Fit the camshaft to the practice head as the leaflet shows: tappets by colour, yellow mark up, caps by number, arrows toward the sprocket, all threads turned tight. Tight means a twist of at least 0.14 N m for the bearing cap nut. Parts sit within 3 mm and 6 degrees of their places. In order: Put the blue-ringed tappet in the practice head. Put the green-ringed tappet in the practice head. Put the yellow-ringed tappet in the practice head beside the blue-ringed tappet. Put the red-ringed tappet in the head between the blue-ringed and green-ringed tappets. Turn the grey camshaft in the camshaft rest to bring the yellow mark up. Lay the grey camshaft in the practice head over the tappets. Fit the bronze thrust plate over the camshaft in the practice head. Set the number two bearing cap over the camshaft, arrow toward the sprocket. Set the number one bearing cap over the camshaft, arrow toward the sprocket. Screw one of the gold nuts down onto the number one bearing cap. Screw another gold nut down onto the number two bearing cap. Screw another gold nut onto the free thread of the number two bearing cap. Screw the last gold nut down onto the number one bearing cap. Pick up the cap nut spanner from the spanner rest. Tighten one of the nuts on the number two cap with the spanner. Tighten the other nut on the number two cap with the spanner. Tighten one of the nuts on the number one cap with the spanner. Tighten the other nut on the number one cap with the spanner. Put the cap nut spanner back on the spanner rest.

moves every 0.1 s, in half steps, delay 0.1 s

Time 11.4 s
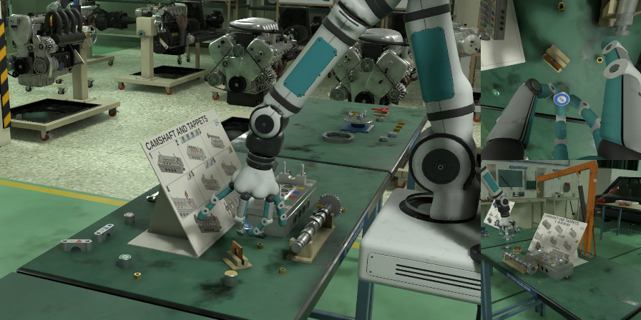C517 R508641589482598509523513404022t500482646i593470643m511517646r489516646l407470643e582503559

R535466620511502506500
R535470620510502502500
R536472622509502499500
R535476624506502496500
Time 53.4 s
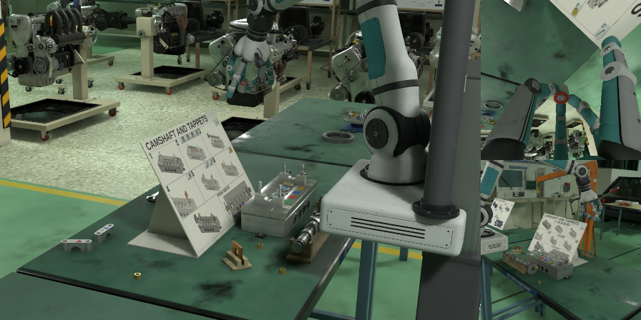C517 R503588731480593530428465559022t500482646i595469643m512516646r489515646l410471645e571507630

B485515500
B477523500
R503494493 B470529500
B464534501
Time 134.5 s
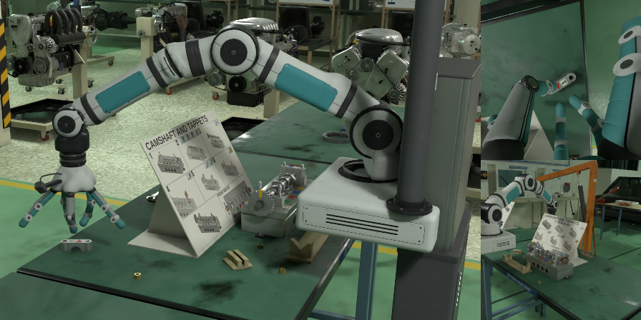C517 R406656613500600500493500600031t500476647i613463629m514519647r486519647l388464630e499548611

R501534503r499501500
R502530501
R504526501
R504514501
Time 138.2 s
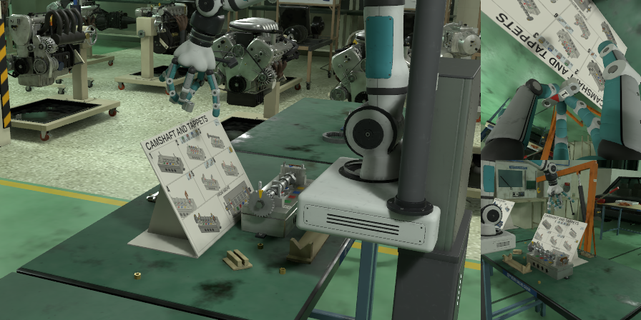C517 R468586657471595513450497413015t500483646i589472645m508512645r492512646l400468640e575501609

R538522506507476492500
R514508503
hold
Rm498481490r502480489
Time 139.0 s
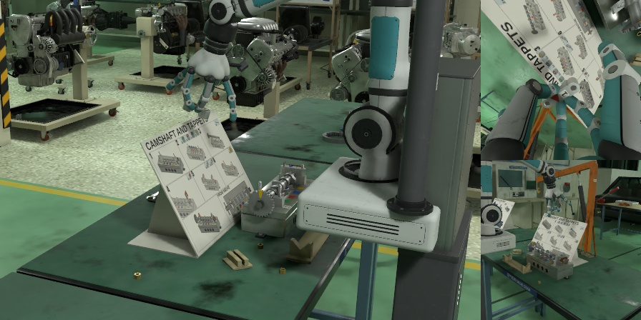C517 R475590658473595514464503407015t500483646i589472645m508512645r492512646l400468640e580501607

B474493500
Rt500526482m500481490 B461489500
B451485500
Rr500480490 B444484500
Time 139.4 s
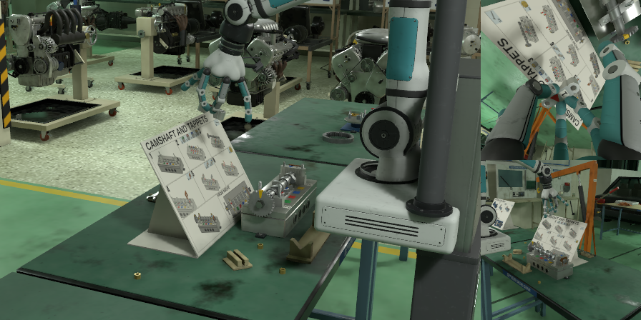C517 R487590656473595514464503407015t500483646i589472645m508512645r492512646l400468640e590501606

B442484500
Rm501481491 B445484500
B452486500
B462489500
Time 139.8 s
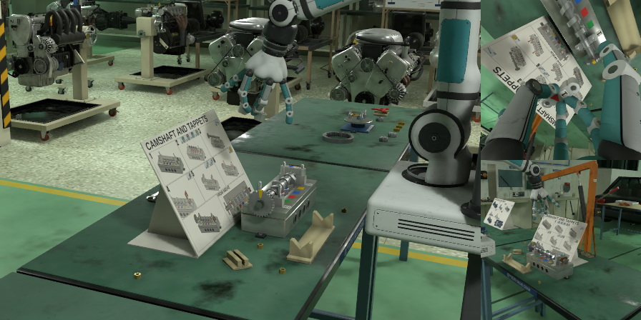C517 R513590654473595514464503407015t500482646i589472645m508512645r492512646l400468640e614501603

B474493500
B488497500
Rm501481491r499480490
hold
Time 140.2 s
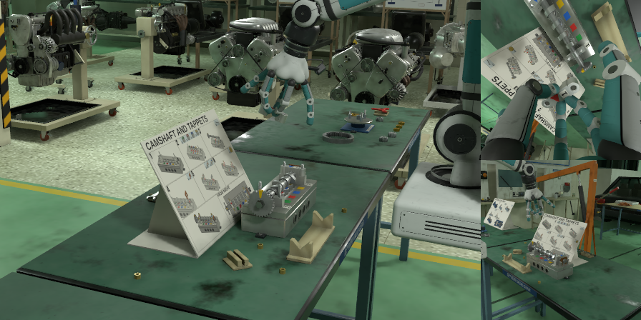C517 R523590652472595514464503407015t500482646i589472645m509512646r492512646l400468640e627501602

hold
hold
Rm502481491r498480490
hold
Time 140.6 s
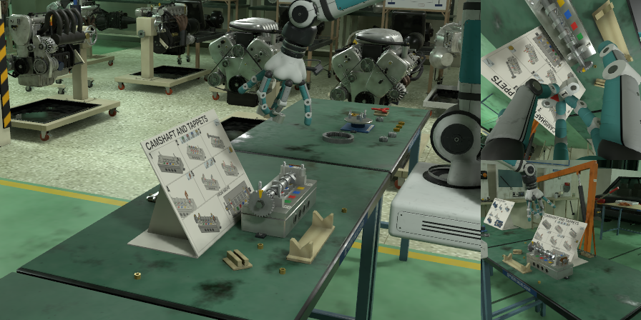C517 R522590652473595514464503407016t500482646i589472645m509512646r491512646l400468640e626501602

hold
R501526503498500495500
R501558503494500487500
R499590504491500479500
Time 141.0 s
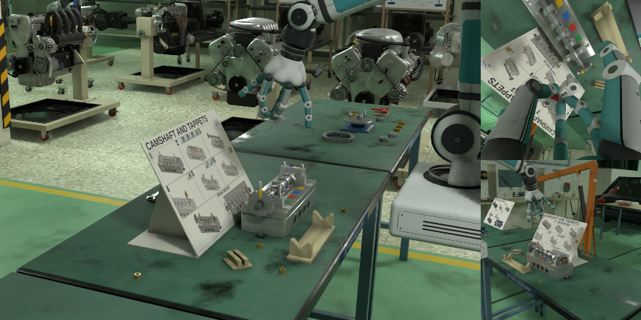C517 R522594653475596512464503407016t500482646i589472645m509512646r491512646l400468640e625501602

R499610504488500476500t500527481m503481491
R499622504486500474500
R501618503486500475500
R502594501489500483500m503480491r497480491
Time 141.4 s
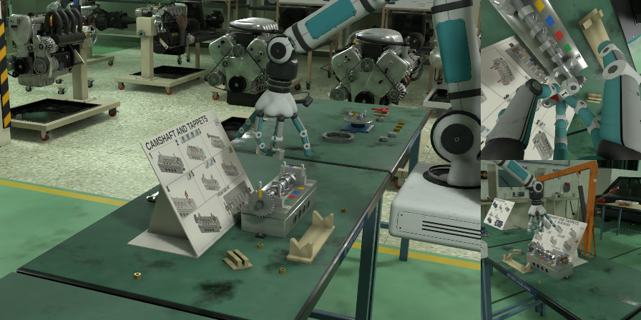C517 R522618653494600503464501407016t500483646i589472645m509512646r491512646l400468640e607503611

R502566501495500492500
R504534501
hold
hold
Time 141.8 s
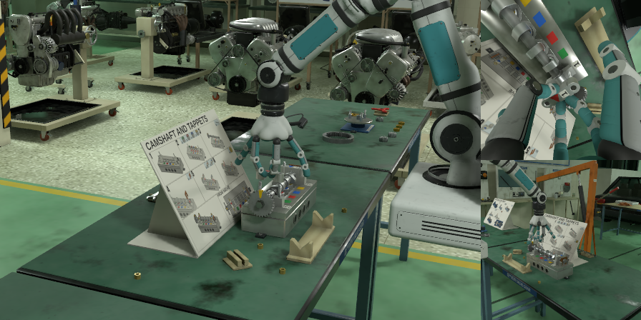C517 R522631653500600499464499407016t500483646i589472645m509512646r491512646l400468640e595507617

Rm504481492
R502500501
R502510501
R503522499
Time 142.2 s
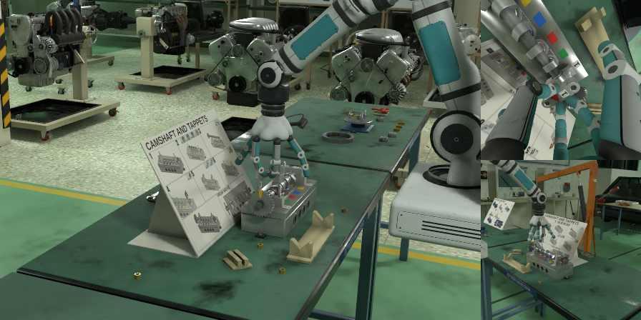C517 R522631653500600500464499407016t500483646i589472645m509512646r491512646l400468640e595507617

R503530499501500498500
R502530501
R502530501
R504526500
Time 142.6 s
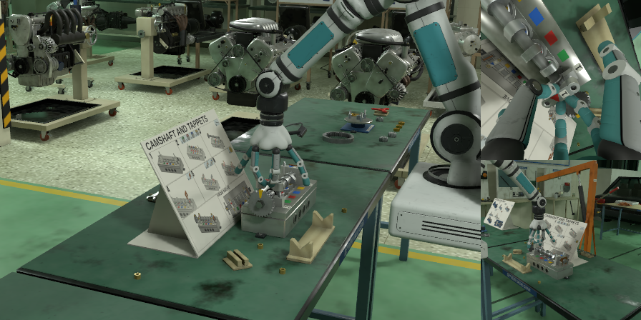C517 R522638653501600500464500407016t500483646i589472645m509512646r491512646l400468640e592509619

R504514500
R502504501m504480491r496480491
hold
hold
Rt500515492m500491496r500490496
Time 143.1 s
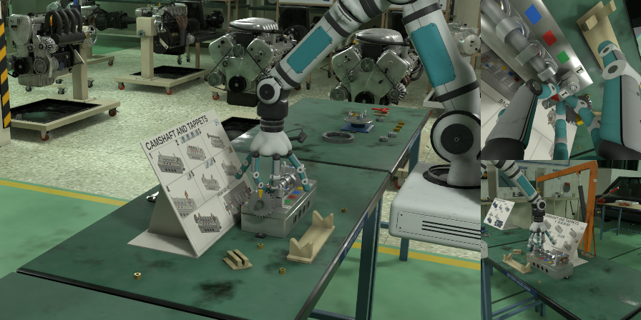C517 R522641653501600500464500407016t500483646i589472645m510512646r491512646l400468640e590510620

R502498501500498500500t500501500m499500500r501500500
Rt500499500m501500500r499500500
Rm501500500r499500500
Rt500500499m502500499r498500499
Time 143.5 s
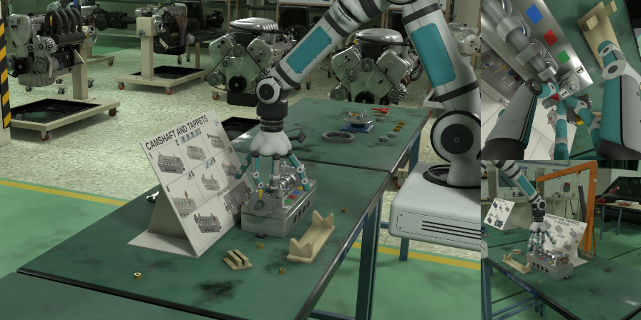C517 R522640653501600500465500406019t500480647i589472645m509514647r491514647l400468640e590510620

R502494501t500500499
R502472501t500497499m503502499r497502499
R499444497501500503500m503503500r497503500
R485426482502494507500t500498500i507498497l496499497
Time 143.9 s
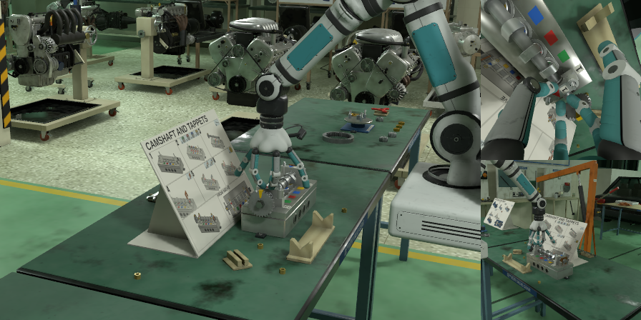C517 R522637653500600500465500406023t500479646i589472645m511515645r489515645l400468640e591509619

R468422460503484514500i515495492m501502501r498502501l493498495
R443436436507474522500i515494490m501502501r499502501l490497492
R426456417509464527500i512496491l493497494
R416468409509460527500i509497492m500501500l494498495
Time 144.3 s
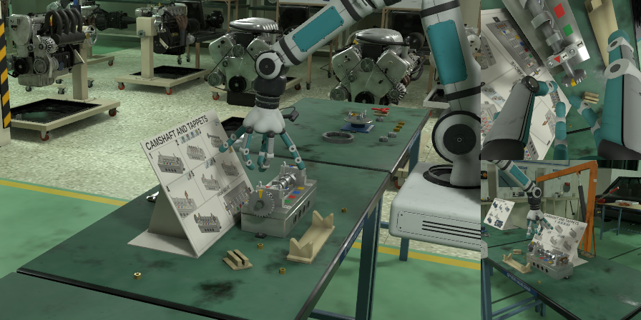C517 R512622643488599503479501402029t500477646i603467637m513518646r487518646l393465634e600505612

R413470406509460527500i508497494l496498496
R411474405509460522500l497499497
R411480405509460516500i503499498
R411486407509460510500l498499498
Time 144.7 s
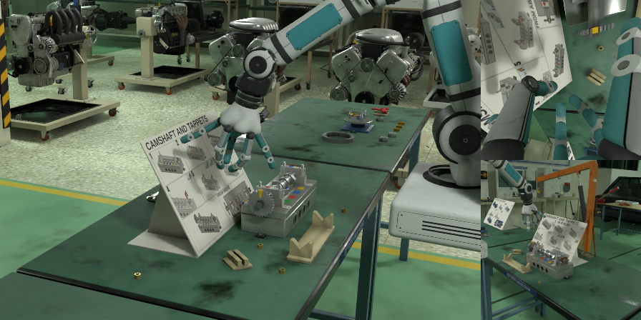C517 R493617622471595504508507401029t500477646i612463630m513518646r487518647l389464631e599505607

R409492406507460503500l497499497
R407498406507460494500
R409502406507460488500l498500498
R416508416505462481500
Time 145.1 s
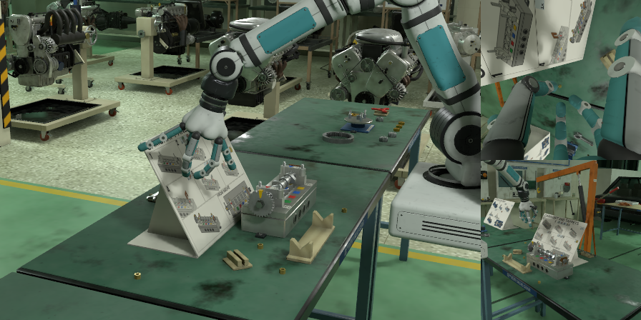C517 R473615602471596502537513408029t500477646i612464630m513518646r487518647l388464630e585510603

R424512423505466476500
R432528430505470476500l497499497
R442550438502474477500
R452570450501478479500
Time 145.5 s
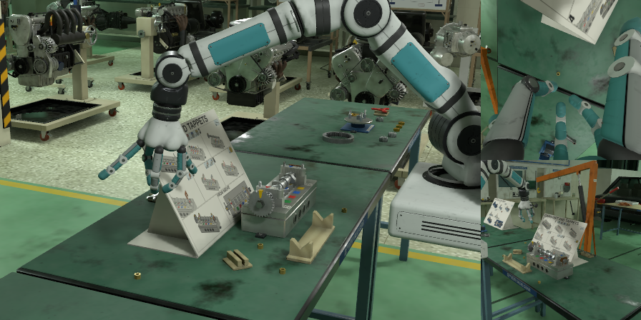C517 R457621585489599501560507420029t500477646i612464630m513518646r487518647l389464631e564525597

R464586465501484485500l498499498
R477594476499490491500
R488594487500494496500
R494590493499496497500l500500499
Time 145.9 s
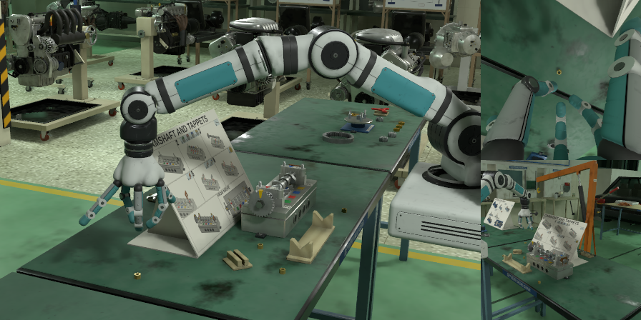C517 R450640578500600500568500427029t500477646i612464630m513518646r487518647l387463629e548545592

R499582497
R500564500
R502532501l498499498
Rl498499498
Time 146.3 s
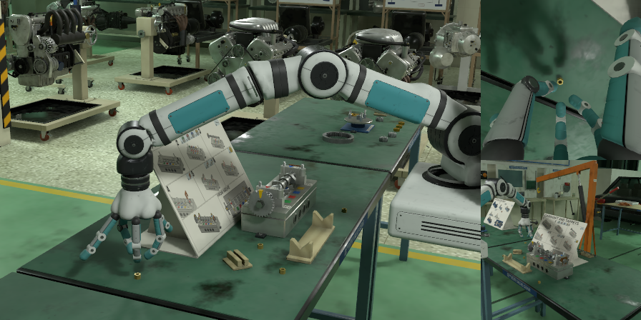C517 R449656577501600500569499428029t500477646i612464630m513518646r487518647l391465632e543556591

hold
Rl496499496
R502504501t500502500m499499500r501499500l497499497
R501518503t500503499m499498499r502497499
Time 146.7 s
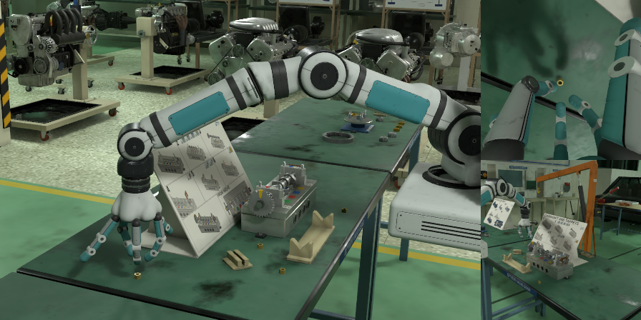C517 R449656577501600500569500428029t500477646i612464630m513518646r487518647l390464632e543556591

R500530504t500500501m500500501r501499500
R500536504t500501500m499499500r501499500
R501534503t500505498i499500501m497496498r503496498l499500499
R504530501t500501500i501500499m500499500r500501500l496499496
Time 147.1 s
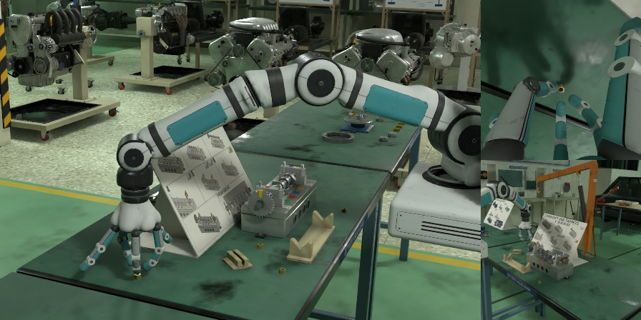C517 R448663577501600500569500428026t500479646i612464630m512517647r488516646l390464632e542560591

R502522501t500499501l496499496
Rr498502501l496499496
Ri502499498
Rm500501500
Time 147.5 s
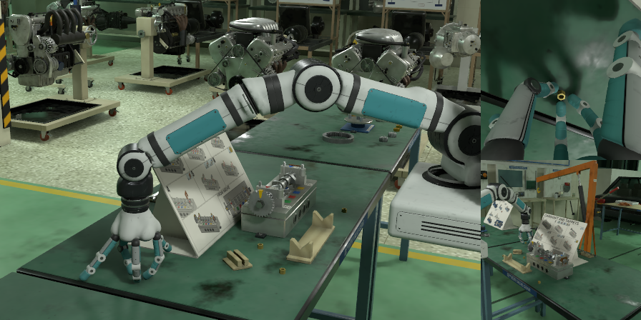C517 R448667577501600500569500428025t500480647i611464631m512516647r488517646l389464631e541563591

Rl498499498
R504498501t500503500i500500499m498498500r501498500
Rt500505500m497496500r503496500
Rt500505500
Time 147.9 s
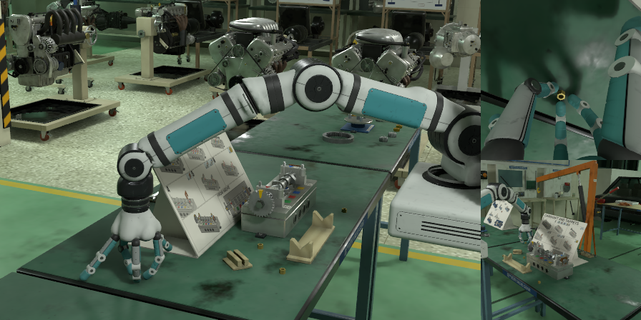C517 R449667577501600500569500428023t500481647i612464630m512516647r488516647l389464631e541562591

Rt500505500m497496500r503496500
Rt500505500m497496500r503496500
Rt500505500m497496500r503496500
Rt500502500m497495500r502498500
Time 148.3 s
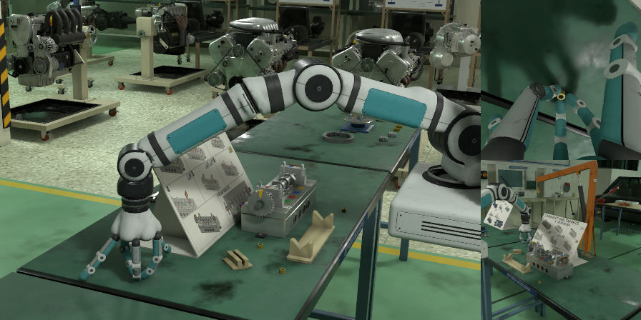C517 R449667578500600500569500428012t500487647i608465633m508512647r491512647l389464631e541562591

Rt500503498m498497498r502497498
Rt500507495i502499498m496495496r504495496l501500500
Rt500511493i498501501m495493494r506492494l504501504
R504488500t500509495i496502504m496495496r505494496l506502505
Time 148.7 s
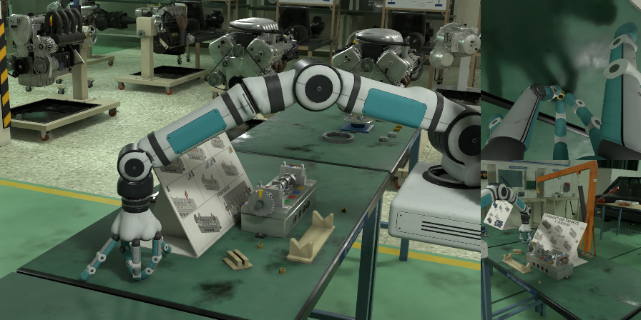C517 R449667577501600500569500428010t500488647i608465634m508510647r492511647l391464633e541562591

R508464501499504502500i495502504l506502505
R519442505501516503500i496501503l505502504
R546432515500534504500l505502504
R567430525499542508500i497501502m495494496l503501502
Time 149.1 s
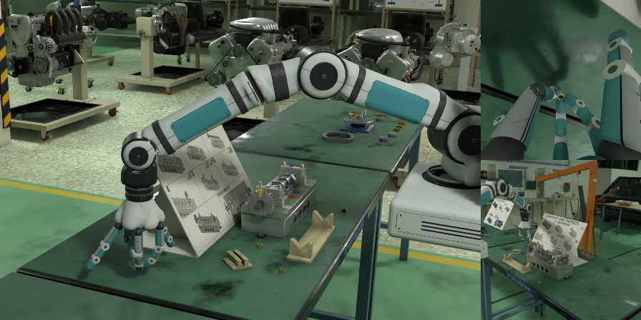C517 R451659578499600500563501422010t500488646i602467639m508510646r492511647l397467638e543556591

R573434544499526515500t500509495r505493495
R570442558499502519500
R570448571504486525500i498501501l499500499
R574452583508476531500i497501501
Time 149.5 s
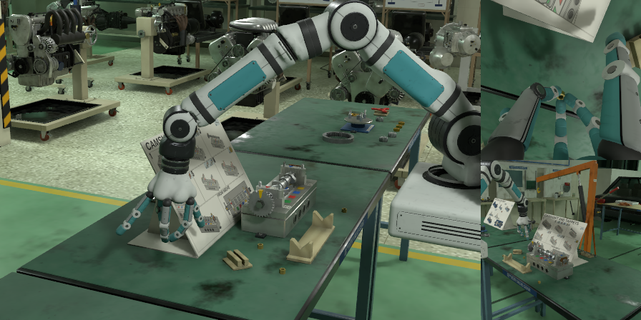C517 R466646588487599500552507415010t500488646i599468640m508510646r492511646l403468642e557532596

R578456593509470529500
R581462598512472519500i496501502
R578468601512476509500i494502503
R575470603511478498500
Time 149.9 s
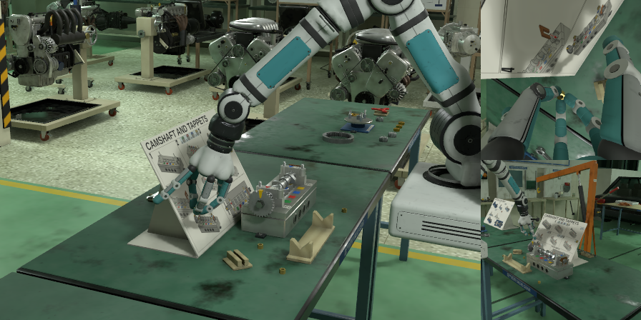C517 R481638608468595502565523428010t500488646i595469642m508510646r492511646l405469643e578514603

R574472604509482486500
R574474604506486479500
R574478604501492475500
R574478604500496472500
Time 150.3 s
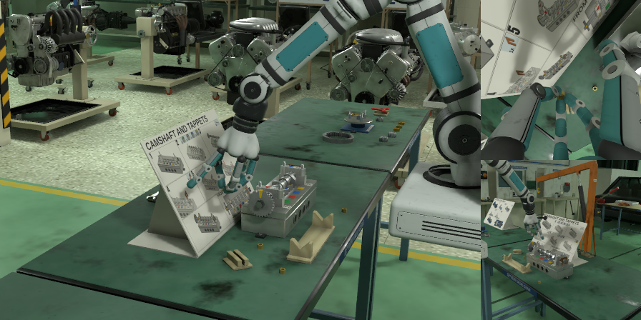C517 R497632630477597503576520438010t500488646i591471644m508510646r492511646l405469643e589508610

R572480604497500473500
R571482601495502473500
R559498582496504477500
R538522548499504487500
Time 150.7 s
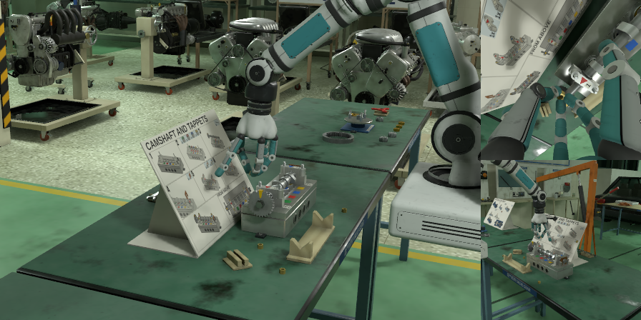C517 R512629652495600500578504438010t500488646i590471644m508510646r492511646l405469643e592508616

R518530521500502494500
hold
R502502501
hold
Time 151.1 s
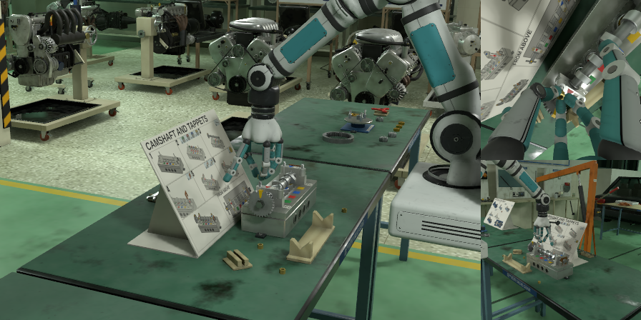C517 R516633656499600500577500437010t500488646i590471644m508510646r492511646l405469643e590510620

hold
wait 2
R502500501
hold
hold
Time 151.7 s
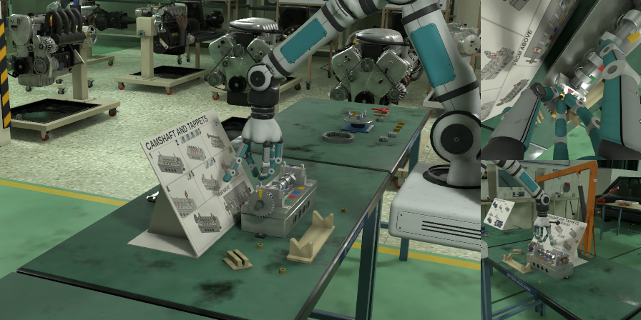C517 R516633656499600500577500437010t500488646i590471644m508510646r492511646l405469643e589510620

hold
R502500501
R503504503
R503508503i499500501m494494495r504492495
R504512501
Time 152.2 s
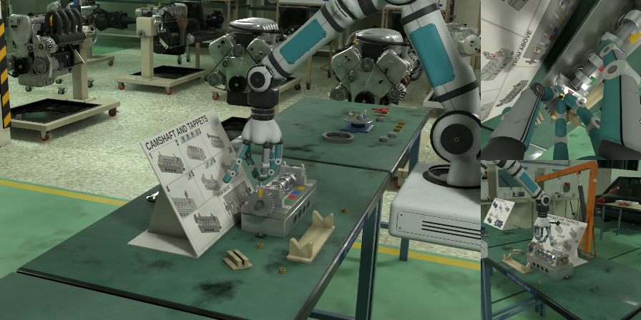C517 R516634656499600500577500437010t500488646i590471645m508510646r492511646l405469643e589510620

R503514499
R503514499
R502508501m496494497
hold
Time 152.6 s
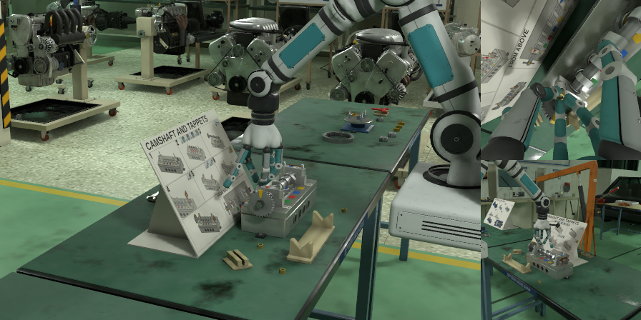C517 R516637656500600500577500437010t500488646i590471645m507510646r491510646l405469643e588511621

hold
R500500500500510500500
R501500498500528500500
R501500498500560500500
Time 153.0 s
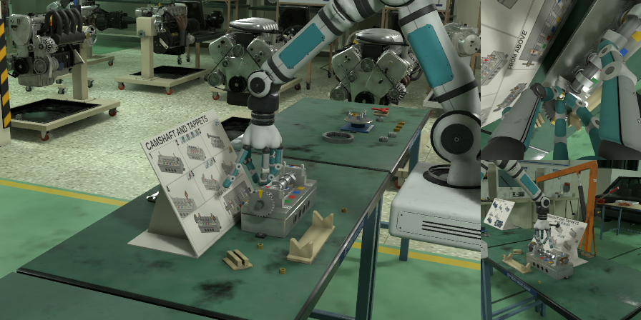C517 R516637656500600500574500432010t500488646i590471645m507510647r491511646l405469643e587511621

R502500501500588500500
R502500501500602500500
R502500501500606500500m493494495r505493496
R500500500500608500500
